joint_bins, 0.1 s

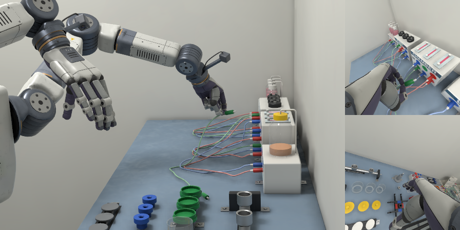R joints 124 8 -79 95 -92 101 -93, 444 77 345, 0 0 -100, 100 0 0, 96, tips 15 -12 123, 21 106 124, 4 106 125, -13 107 122, -28 104 102. L joints 35 126 -60 91 87 -54 101, 269 789 158, 34 0 -94, 33 -94 12, 0, tips 18 -37 106, 19 -52 108, 6 -44 66, -10 -42 58, -22 -41 53. Torso joints 626. Base. Camera 1240 -638 614, -61 75 -25, 78 62 -5

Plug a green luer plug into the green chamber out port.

128 128 128 128 128 128 128 255 128 128 128 128 128 128 128 128 128 128 128 128 128 128 128 123 119 129 119 126 124 140 0 128 128 128 128 128 128 128 128 128 128 128 128 128 128 128 128 128 128 128
